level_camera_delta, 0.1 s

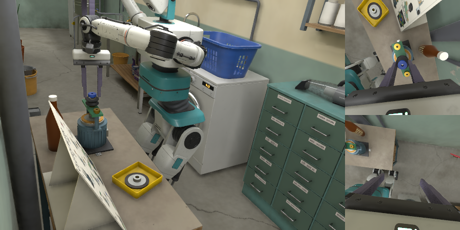R -390 226 1462, 0 100 0, -48 0 88, 128. L -264 434 1038, 0 100 0, -95 0 -32, 40. Base. Camera 1432, 5 43 90, 99 -11 0

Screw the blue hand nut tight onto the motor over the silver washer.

R500500500 L500500500500479500460
